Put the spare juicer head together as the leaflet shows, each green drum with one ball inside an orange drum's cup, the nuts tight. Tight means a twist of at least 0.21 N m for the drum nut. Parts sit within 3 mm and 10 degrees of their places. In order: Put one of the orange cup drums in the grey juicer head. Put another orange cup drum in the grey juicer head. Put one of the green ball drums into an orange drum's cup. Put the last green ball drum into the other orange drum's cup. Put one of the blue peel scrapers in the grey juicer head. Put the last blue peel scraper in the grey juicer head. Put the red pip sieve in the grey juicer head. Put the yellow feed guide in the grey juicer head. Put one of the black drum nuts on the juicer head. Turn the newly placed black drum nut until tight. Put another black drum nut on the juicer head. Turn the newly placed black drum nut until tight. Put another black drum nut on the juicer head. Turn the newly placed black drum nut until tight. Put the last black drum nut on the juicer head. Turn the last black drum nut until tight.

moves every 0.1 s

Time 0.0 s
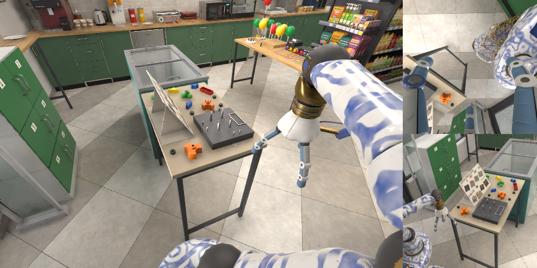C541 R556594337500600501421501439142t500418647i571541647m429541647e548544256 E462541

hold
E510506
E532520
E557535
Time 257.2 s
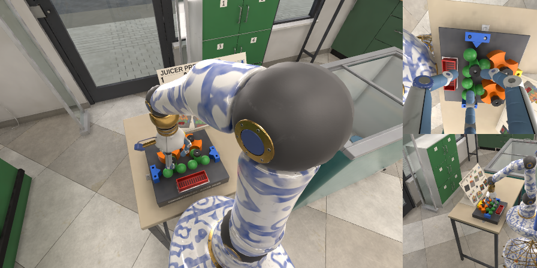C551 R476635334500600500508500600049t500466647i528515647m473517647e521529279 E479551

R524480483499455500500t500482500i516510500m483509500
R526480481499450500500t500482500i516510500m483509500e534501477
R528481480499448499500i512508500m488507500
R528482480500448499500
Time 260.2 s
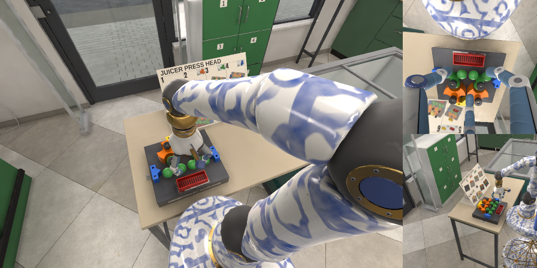C551 R487626326500600499400500506067t500456647i535520647m466520647e536530271 E479551

R467517524501493501500t500512500i490494500m510495500
R471517522501494501500i495497500m505497500
R478515516501495501500t500506500i496498500m503498500
R485513511501496501500t500504499i495497499m505497499
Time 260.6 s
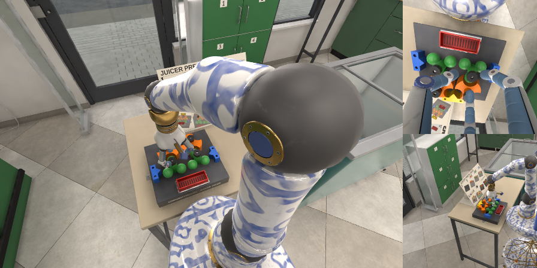C551 R476633334500600499400500498047t500468647i527515647m474515647e519530280 E479551

R491510506t500509497i488493496m512493496
R496508503t500502500i499500500m500500499
Rm497502501
hold
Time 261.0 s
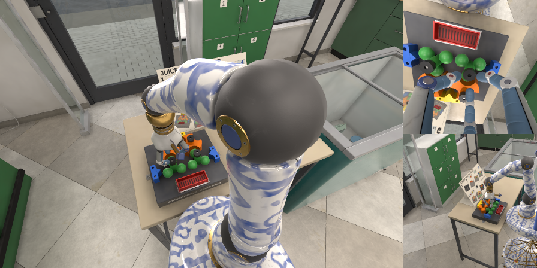C551 R473637336500600500400500495033t500474646i520512645m480512645e515530282 E479551

hold
hold
Ri501500500
R500500500
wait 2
R500507500500499500500
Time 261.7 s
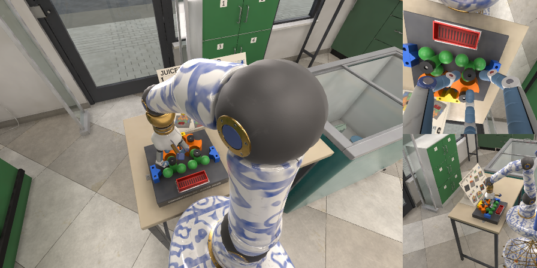C551 R473637336499600500400499495041t500472647i525514647m475514647e515530282 E479551

R501514500
R500517500
R500514500
R500510500
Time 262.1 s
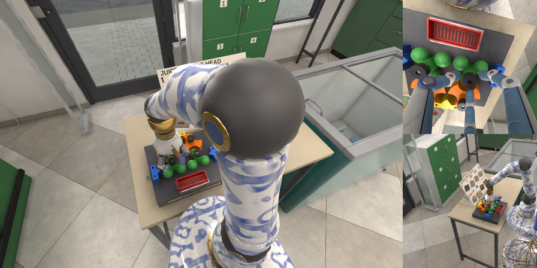C551 R473643336500600500400500494041t500472647i525514647m475515647e512531284 E479551

R500507500t500503500i497498500m503498500
Rt500506500i495497500m505497500
hold
R500500500t500506500i495497500m505497500
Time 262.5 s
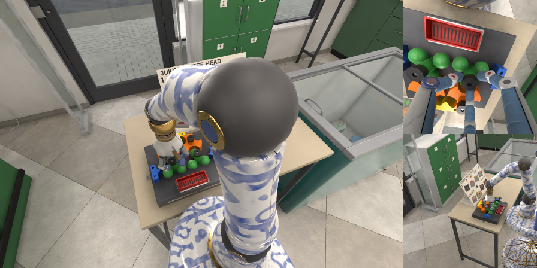C551 R473645336500600500400500495031t500477647i521512647m479512647e511531284 E479551

Rt500505500i495497500m505497500
Rt500504499i495497498m506497498
Rt500511494i486492492m514492492
Rt500518490i479488486m522487486
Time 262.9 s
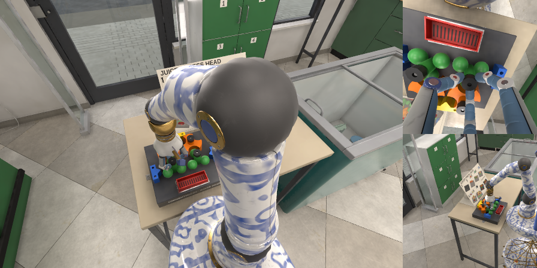C551 R473645336500600500400500495024t500480646i517510646m483510646e510531284 E479551

Rt500519490i477487486m523486485
Rt500527484i469482476m532481475
Rt500528483i468481475m533481474
hold
R500498500500501500500m532480474
R500498500500507500500
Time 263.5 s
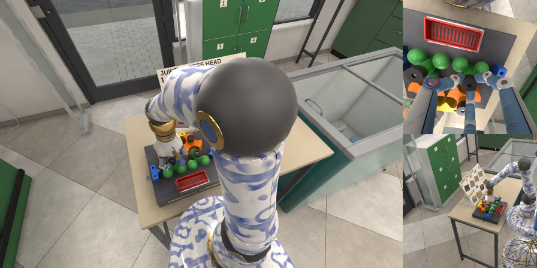C551 R473645336500600500400500496022t500481645i516509645m484510646e510531284 E479551

R500498500500514500500
R500498500500521500500
R500498500499527500500
R500498499499530500500i467483475m529477475
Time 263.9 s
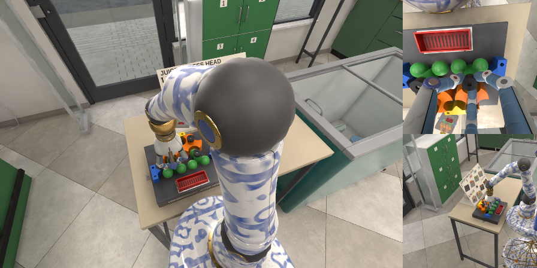C551 R473645336500600499404500528022t500481645i518506645m488514645e510531284 E479551

R500498499500531500500i465486474m526475475
R500498498500529500500m524473476
R499498498500526500500i463490474m522470476
R499498498500522500500
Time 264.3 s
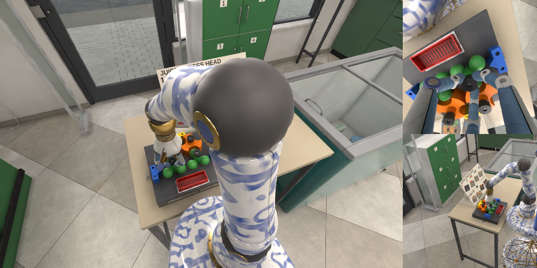C551 R473645336500600499421500562021t500481645i516502644m490517645e510531285 E479551

R500498500500518500500i464493476m521467475
R502498501500513500500i467496479m522465474
R502498501500509500500i467498480m521463474
R502498501500505500500
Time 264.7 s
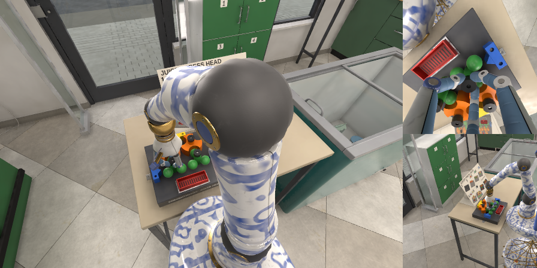C551 R473645336500600500433500574020t500482645i515500643m490517645e510531284 E479551

Rt501528483i468500481m519461473
Rt501528483i468501481m519460473
Rt501528482i467502481m518459472
Rt501528482i467503481m518458471
Rt501529482i467504482
R502498501500502500500t501529482i467505482m518457471
R502498501500508500500t501528482
R503498502500514500500t502528482i467505481
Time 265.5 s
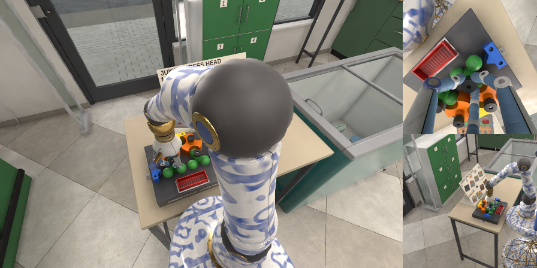C551 R473645336500600499436501577019t500482645i514502644m491518645e510531284 E479551

R503498502500518500500t502528482i467506481
R502498502500518500500t502527483i466506481
R502498502500512500500t502527483i466507481
Rt502527483
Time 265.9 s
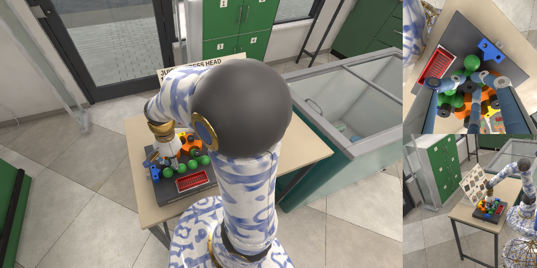C551 R473645336500600499452501588019t500483644i514502643m494520644e509531284 E479551

Rt502527483i465508480
Rt502526483
Rt502526484i464508480
Rt502526484
Rt502520488i471501483m516463476
R502497503t501507497i490502496m508488494
Rt500499500i501500500m499500500
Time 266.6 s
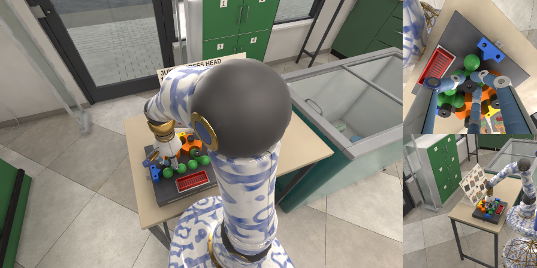C551 R473645336500600499453501588021t500482645i516500644m496520643e509531284 E479551

R502496502i501502500m498501500
R502496501t500499499i500503500m497501500
R502497501t500499499i499503499m496501500
R501496500t500495499i503506500m491501501
